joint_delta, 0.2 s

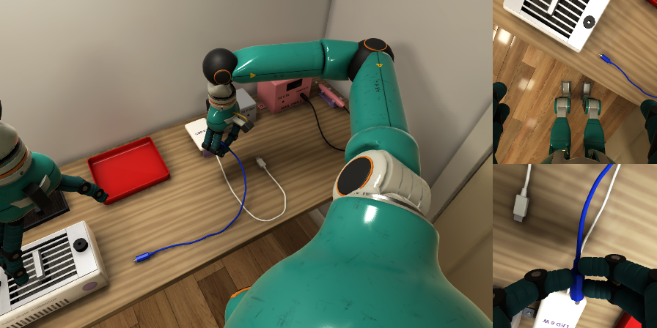R joints 59 89 -33 114 -89 90 136, 436 -362 873, 0 0 -100, 8 100 0, 5, tips 0 -10 129, 12 11 129, -12 13 130. L joints 118 46 -57 100 -75 108 -6, 438 39 1060, 0 0 -100, 0 -100 0, 126, tips 0 75 145, 12 -74 147, -12 -74 147. Torso joints 412. Base. Camera 78 97 1503, 35 -54 -77, -84 -54 0

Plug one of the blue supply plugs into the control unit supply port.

R417587521481539429459495t500516488i500488493m500485492 B500500500
